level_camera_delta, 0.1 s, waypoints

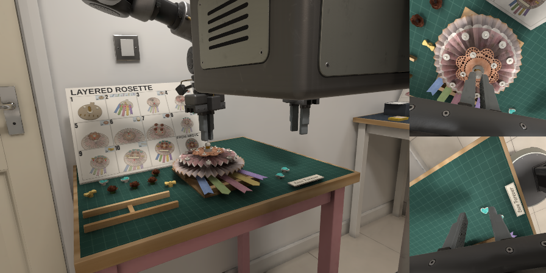R 263 156 727, 0 100 0, 21 0 -98, 38. L -1 164 716, 1 100 -1, 75 0 67, 9. Base. Camera 279, -1 22 97, 100 5 0

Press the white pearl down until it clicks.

R499501500 L500501500501500501497 B501500500
